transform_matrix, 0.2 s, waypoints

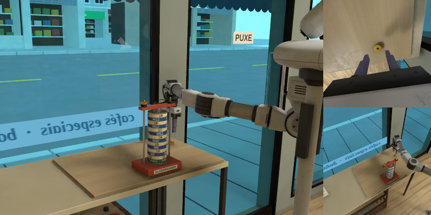R 905 86 98, -1 0 -100, 100 -1 -1, 46. Base. Camera -448 1136 583, 79 -58 -21, -59 -81 1
matrix: 0.005 1.000 -0.007 0.905 1.000 -0.005 -0.002 0.086 -0.002 -0.007 -1.000 0.098; gripper: 0.046
base: 0.000 0.000 0.000

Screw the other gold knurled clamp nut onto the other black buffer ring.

matrix: 0.006 1.000 -0.003 0.907 1.000 -0.006 -0.004 0.083 -0.004 -0.003 -1.000 0.071
